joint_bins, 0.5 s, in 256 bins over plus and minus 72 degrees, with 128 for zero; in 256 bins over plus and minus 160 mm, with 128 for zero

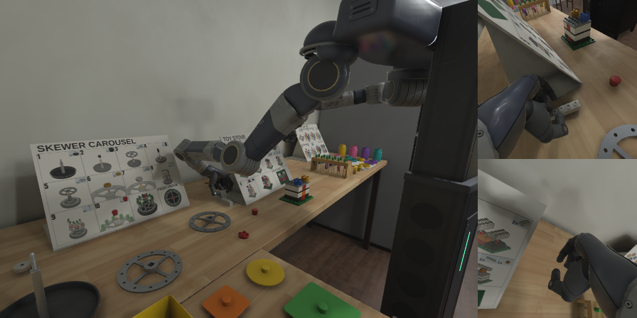R joints 42 92 -102 77 68 -50 46, 638 -230 196, 0 0 -100, 100 0 0, 5, tips 18 32 107, 18 62 108, 7 44 74, -10 40 66, -21 39 60. L joints 33 48 -30 39 59 -106 -82, 472 268 34, -40 -8 -91, -19 98 0, 14, tips 17 -26 106, 18 -68 108, 6 -44 74, -10 -40 66, -22 -39 59. Torso joints 630. Base. Camera -285 678 373, 83 -52 -21, -53 -85 2

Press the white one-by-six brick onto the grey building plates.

128 128 128 128 128 128 128 15 128 128 128 128 128 128 128 128 128 128 128 128 128 128 128 128 127 128 127 128 129 127 39 128 128 128 128 128 128 128 128 128 128 128 128 128 128 128 128 128 128 128
